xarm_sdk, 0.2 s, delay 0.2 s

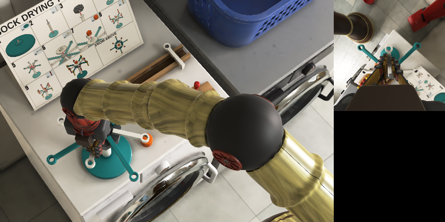R 627 66 267, -2 -1 -100, 88 47 -2, 11. Base. Camera 253 344 1496, 22 -35 -91, -78 -62 5
arm.set_servo_cartesian([626.8, 65.8, 267.2, -179.1, -0.1, 117.8])
arm.set_gripper_position(70)
base.move(0.0, 0.0, 0.0)

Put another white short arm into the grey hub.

arm.set_servo_cartesian([625.0, 65.4, 251.6, -179.4, -0.1, 118.1])
arm.set_gripper_position(0)
base.move(0.2, 0.0, 0.0)
